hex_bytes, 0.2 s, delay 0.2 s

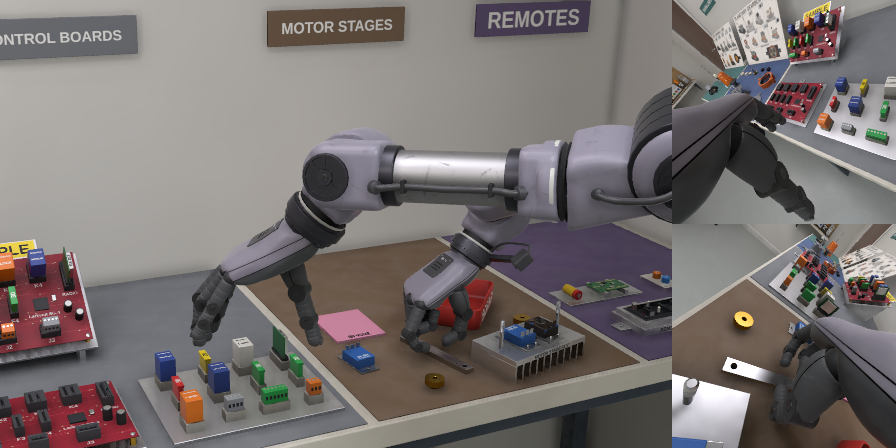R 150 610 1271, 0 100 0, -92 -1 -39, 13, tips 15 26 108, 22 64 110, 5 44 69, -12 41 61, -27 38 56. L -73 447 969, 0 100 0, 99 0 -17, 96, tips 15 12 123, 26 -105 124, 5 -106 125, -16 -106 122, -40 -102 103. Base. Camera 1483, 1 32 95, 100 -2 0

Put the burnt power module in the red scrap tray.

8137BE69A7F97FC739A708007D681A80583E80B80080080080080080080380180D800800800800800800000800800800800800800800800800800800800800800800800800800
